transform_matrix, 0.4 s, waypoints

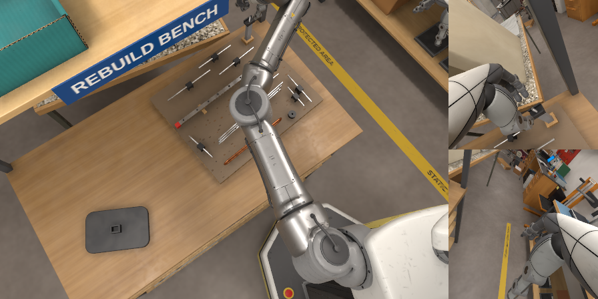R 633 -299 274, 0 0 -100, 100 0 0, 104, tips 9 -10 133, 25 112 135, 7 113 135, -11 113 131. L 878 168 182, -2 0 -100, -90 -43 2, 37, tips 14 -25 134, 25 -78 135, 6 -79 135, -11 -43 71. Base. Camera 150 441 1098, 29 -7 -95, -24 -97 0
right matrix: 0.001 1.000 -0.003 0.633 1.000 -0.001 0.000 -0.299 0.000 -0.003 -1.000 0.274; gripper: 0.104; thumb: 0.009 -0.010 0.133; index: 0.025 0.112 0.135; middle: 0.007 0.113 0.135; ring: -0.011 0.113 0.131
left matrix: 0.426 -0.905 -0.015 0.878 -0.905 -0.426 -0.004 0.168 -0.003 0.016 -1.000 0.182; gripper: 0.037; thumb: 0.014 -0.025 0.134; index: 0.025 -0.078 0.135; middle: 0.006 -0.079 0.135; ring: -0.011 -0.043 0.071
base: 0.000 0.000 0.000

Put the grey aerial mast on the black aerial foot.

right matrix: 0.000 1.000 -0.002 0.632 1.000 0.000 0.001 -0.298 0.001 -0.002 -1.000 0.275
left matrix: 0.430 -0.903 0.000 0.883 -0.903 -0.430 -0.002 0.167 0.002 0.001 -1.000 0.181; gripper: 0.038; thumb: 0.014 -0.024 0.134; index: 0.025 -0.077 0.136; middle: 0.006 -0.078 0.136; ring: -0.011 -0.043 0.072
